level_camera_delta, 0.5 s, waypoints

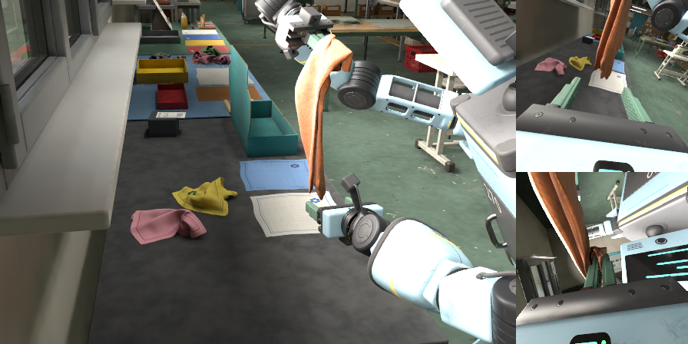R 154 201 1072, 54 40 -74, 81 0 59, 4. L 153 481 953, -27 18 95, 96 1 27, 75. Base. Camera 710, 1 40 92, 100 -2 0

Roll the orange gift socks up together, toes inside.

R501501494518497514496 L500500500 B500500500
